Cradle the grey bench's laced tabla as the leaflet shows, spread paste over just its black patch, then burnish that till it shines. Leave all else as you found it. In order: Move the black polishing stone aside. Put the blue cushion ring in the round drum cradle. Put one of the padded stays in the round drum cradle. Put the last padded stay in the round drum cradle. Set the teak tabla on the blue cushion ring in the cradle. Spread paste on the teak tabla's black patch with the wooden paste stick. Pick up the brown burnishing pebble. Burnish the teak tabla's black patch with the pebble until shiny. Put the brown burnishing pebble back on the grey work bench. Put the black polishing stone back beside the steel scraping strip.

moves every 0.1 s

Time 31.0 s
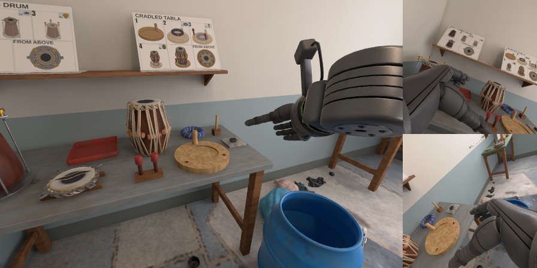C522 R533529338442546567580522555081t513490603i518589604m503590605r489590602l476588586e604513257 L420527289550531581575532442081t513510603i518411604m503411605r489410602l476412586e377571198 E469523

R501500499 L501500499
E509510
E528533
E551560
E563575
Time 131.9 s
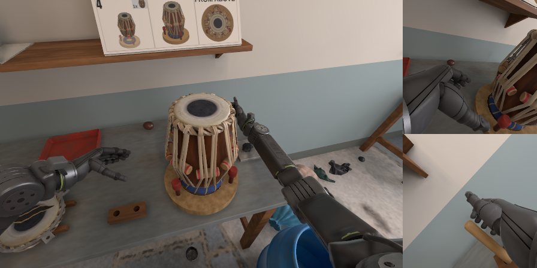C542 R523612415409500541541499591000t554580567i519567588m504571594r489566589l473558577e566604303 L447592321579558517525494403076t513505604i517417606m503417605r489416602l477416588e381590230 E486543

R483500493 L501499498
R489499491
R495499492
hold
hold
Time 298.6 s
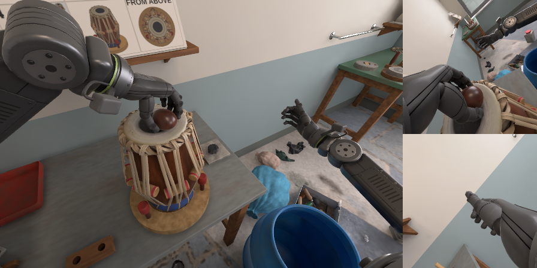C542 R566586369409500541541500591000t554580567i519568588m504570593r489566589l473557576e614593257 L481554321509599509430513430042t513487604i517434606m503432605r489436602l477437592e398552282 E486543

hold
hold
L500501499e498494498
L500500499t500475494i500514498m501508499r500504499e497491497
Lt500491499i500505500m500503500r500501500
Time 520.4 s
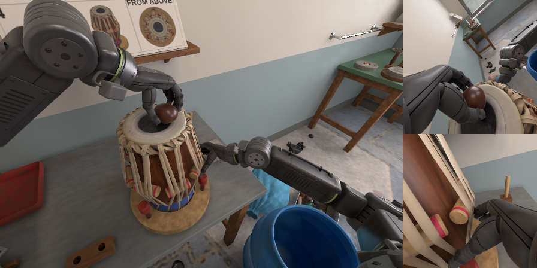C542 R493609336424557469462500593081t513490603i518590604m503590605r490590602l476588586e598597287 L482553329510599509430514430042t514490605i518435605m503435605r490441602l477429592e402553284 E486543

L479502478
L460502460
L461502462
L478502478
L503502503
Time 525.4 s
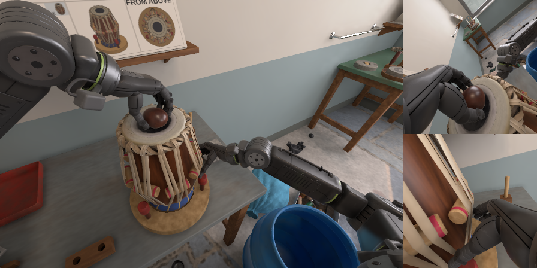C542 R494609336424557469462500593081t513489603i518590604m503590605r490590602l476588586e598597287 L474553322510599511430515430042t513489604i518435605m503434605r490440602l477429592e394555278 E486543

L489501489
L515502515
L537502535
L548502546
L534502531
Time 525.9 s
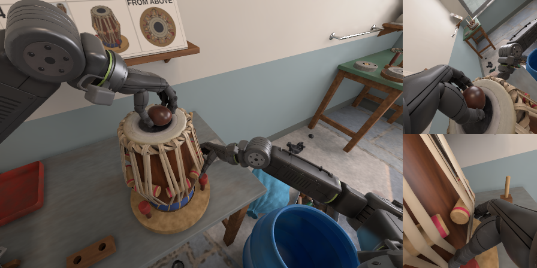C542 R494609336424557469462500593081t513489603i518590604m503590605r490590602l476588586e598597288 L479553328510599509430514430042t513489604i518435605m503434605r490440602l477429592e400554283 E486543

L501502500
L471502470
L453501454
L459502460
L480502481
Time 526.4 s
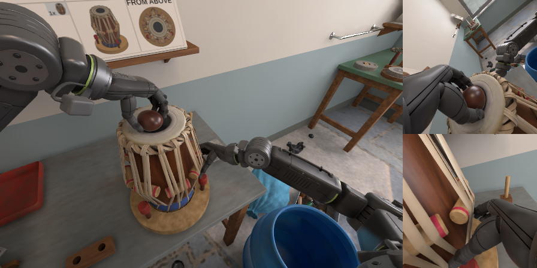C542 R494609336424557469462500593081t513489603i518590604m503590605r490590602l476588586e598597288 L472553320511599511430515430042t513489604i518435605m503434605r490440602l477429592e393555276 E486543

L505502504
L523502521
Ri500499500 L525502524
L518502516
Lt503466491
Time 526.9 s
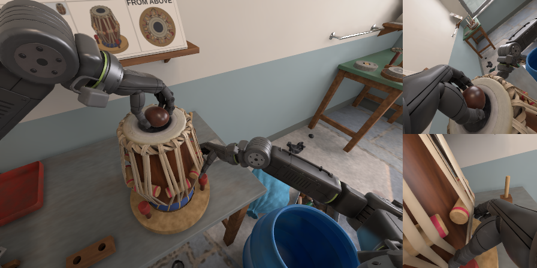C542 R493609336424557469462500593081t513490603i518588604m503590605r490590602l476588586e598597288 L476553325510599510430514430042t513489604i518435605m503434605r490440602l477429592e397554280 E486543

Ri500501500 L503502501500500500500
L501502500
hold
hold
L492502491
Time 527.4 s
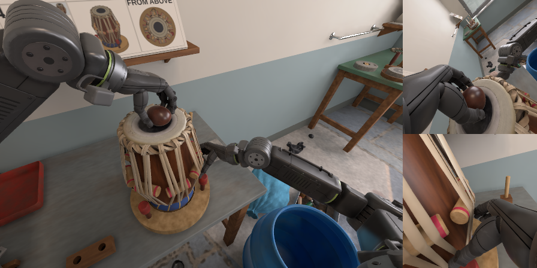C542 R494609336424557469462500593081t513490603i518590604m503590605r490590602l476588586e598597288 L477553325510599510430514430042t513490604i518436605m503435605r490441602l477429592e398554281 E486543

L476502475
L472502471
L483502483
L507501506
L530502529
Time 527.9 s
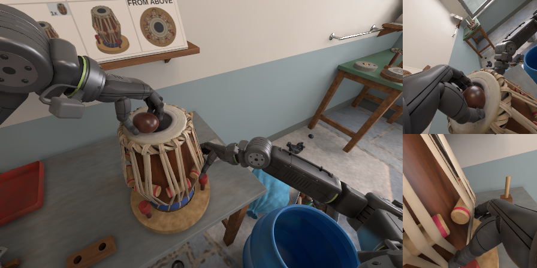C542 R494609336424557469462500593081t513490603i517590604m503590605r490590602l476588586e599597288 L471553320510599510430515430042t514489605i518435605m503434605r490441602l477429592e393555276 E486543

L539502537
L535502534
L515502513
L487502487
L465502464
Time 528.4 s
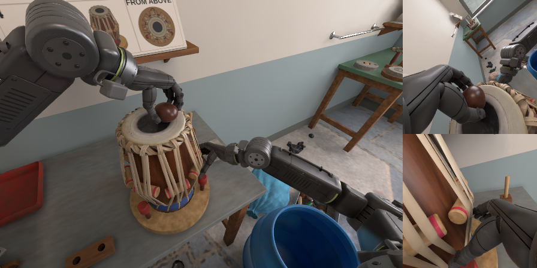C542 R493609336424557469462500593081t513490603i518589604m503590605r490590602l476588586e598597287 L479553327510599510430514430042t514489605i518435605m503434605r490441602l477429592e401553283 E486543

L452502453t500467490r501504499
L464502465
L494501494
L524502523
L543502541
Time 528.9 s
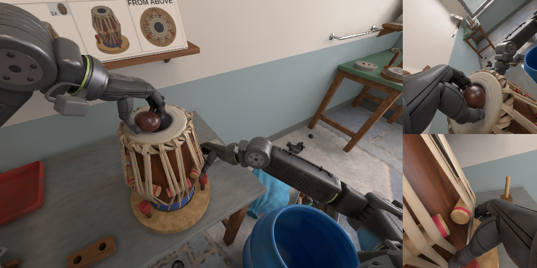C542 R494609336424557469462500593081t513489603i517590604m503590605r490590602l476588586e599597288 L474553322510599510430514430042t514490604i518436605m503435605r490441602l477429592e393555277 E486543

L540502538
hold
L500502498
L476502475
L462502462
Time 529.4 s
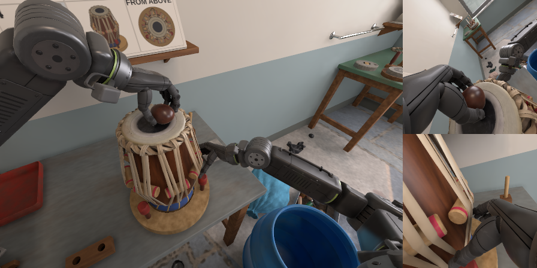C542 R493609336424557469462500593081t513489603i518589604m503590605r490590602l476588586e598597287 L477553325510599510430514430042t513489604i518435605m503434605r490440602l477429592e399553282 E486543

L458502459
L475502476
L506501506
L532502532
L547502546
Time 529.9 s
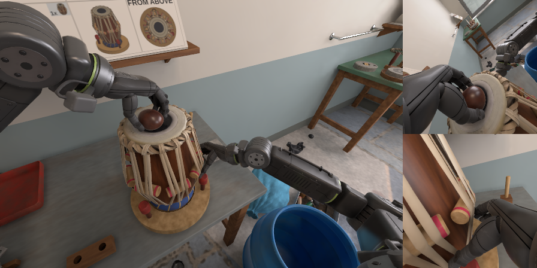C542 R494609336424557469462500593081t513489603i517590604m503590605r490590602l476588586e598597288 L475553324510599510430514430042t513490604i518436605m503434605r490440602l477429592e395554278 E486543

L538502535
L514502510
L486502484
L464502465
L459502461
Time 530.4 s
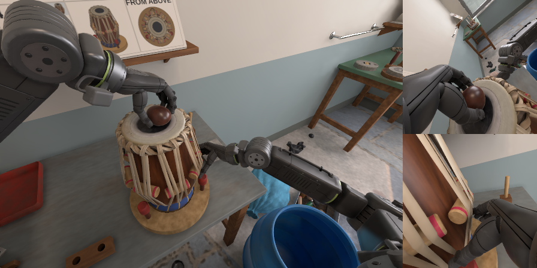C542 R493609336424557469462500593081t513489603i518589604m503590605r490590602l476588586e598597287 L477553325510599510430514430042t513489604i518435605m503434605r490440602l477429592e397554280 E486543

L467502468
L490502490
L517502516
L537502536
L549502547
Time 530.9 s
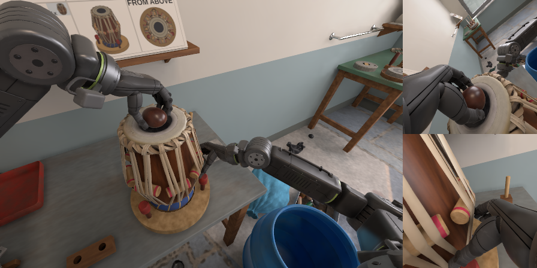C542 R494609336424557469462500593081t513489603i518590604m503590605r490590602l476588586e598597288 L477554326510599510430514430042t513490604i518436605m503434605r490440602l477429592e396554279 E486543

L534502532
L503502501
L472501471
L454502454
L458502459
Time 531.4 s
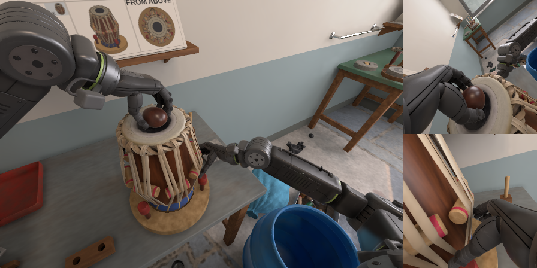C542 R493609336424557469462500593081t513489603i518589604m503590605r490590602l476588586e598597288 L473554322510599511430515430042t513489604i518435605m503434605r490440602l477429592e396554279 E486543

L478502477
L504502503
L527502525
L538502537
L541502539
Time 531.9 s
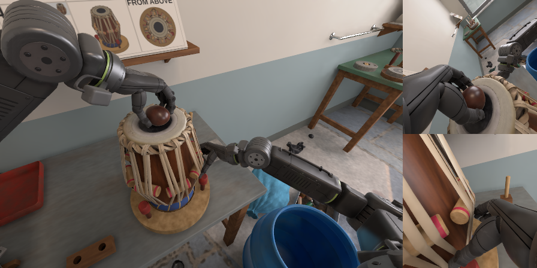C542 R494609336424557469462500593081t513489603i518590604m503590605r490590602l476588586e598597288 L476554325510599510430514430042t513489604i518436605m503434605r490440602l477429592e398554281 E486543

L523502521
L494502492
L467501467t503466491i498518496
L452501453
L461502462
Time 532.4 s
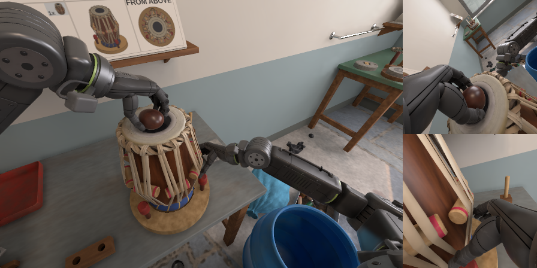C542 R494609336424557469462500593081t513489603i518589604m503590605r490590602l476588586e598597287 L471554320510599511430515430042t514489604i517435605m503434605r490440602l477429592e395555278 E486543

L487501486
L515502514
L535502534
L540502538t500466490
L533503531
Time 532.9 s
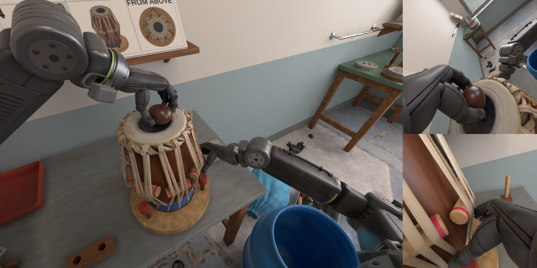C542 R494609336424557469462500593081t513489603i518589604m503590605r490590602l476588586e598597288 L478554327510599509430514430042t515489604i517435605m503435605r490441602l477429592e399554282 E486543

L512502510
L485502484
L464501464
L451502452t499467491i500520495
hold
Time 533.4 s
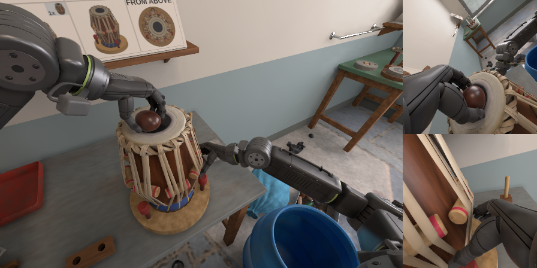C542 R494609336424557469462500593081t513489603i518589604m503590605r490590602l476588586e598597287 L470554319510599511430515430042t514489604i518435605m503434605r490440602l477429592e393555276 E486543

L495501494
L525502524
L543502542
L541502539
L526502523i499518496
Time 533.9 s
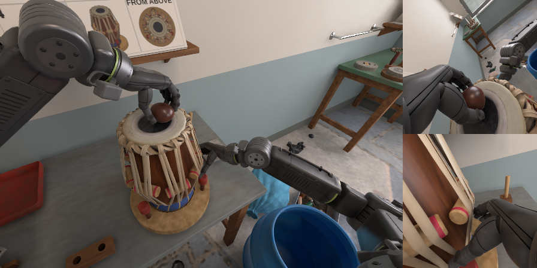C542 R493609336424557469462500593081t513489603i518589604m503590605r490590602l476588586e598597287 L480554329510599509430513430042t512490604i518436605m503435605r490440602l477429592e400553282 E486543

L502502500
L477502477
L461502462
L455502455
L471502471t503466491
